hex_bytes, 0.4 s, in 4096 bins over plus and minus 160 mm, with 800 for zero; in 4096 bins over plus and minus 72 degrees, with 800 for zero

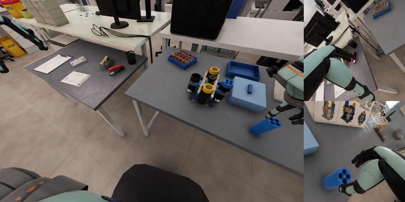R 407 320 152, 1 100 0, 98 -1 -22, 54, tips 13 6 104, 18 72 105, 4 73 105. L -315 116 233, 0 100 0, -26 0 -96, 81, tips 13 10 103, 18 -89 104, 3 -90 105. Base. Camera 440, -4 80 59, 100 5 0

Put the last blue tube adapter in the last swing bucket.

805805956800800800A207FF892800800760801800765800800800800800800800000800800800800800800800800800800800800
